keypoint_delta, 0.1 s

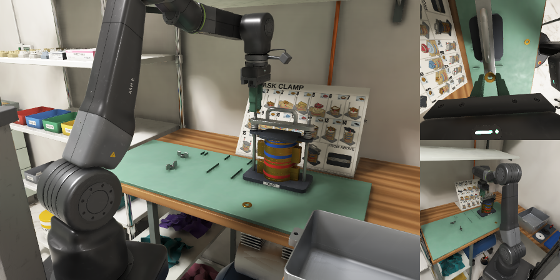R 133 212 904, 0 100 0, -51 0 -86, 25. Base. Camera 448, -1 33 94, 100 2 0

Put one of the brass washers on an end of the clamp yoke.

R500506500488500479513500521
